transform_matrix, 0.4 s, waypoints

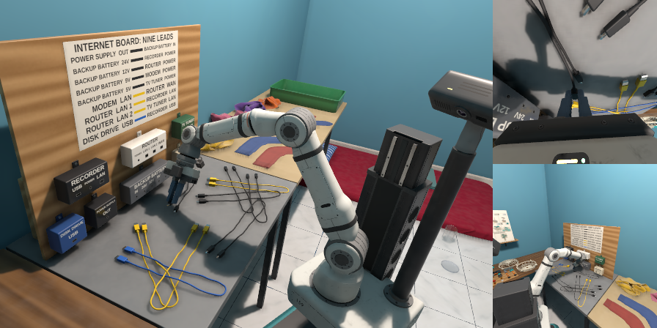R 378 -487 807, 50 21 -84, -38 92 0, 11. Base. Camera 833 342 1457, -61 -64 -47, -76 64 10
matrix: -0.776 -0.384 0.500 0.378 -0.321 0.923 0.212 -0.487 -0.543 0.004 -0.840 0.807; gripper: 0.011
base: 0.000 0.000 0.000

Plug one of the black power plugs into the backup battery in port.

matrix: -0.840 0.099 0.533 0.393 0.086 0.995 -0.050 -0.481 -0.535 0.003 -0.845 0.822; gripper: 0.000
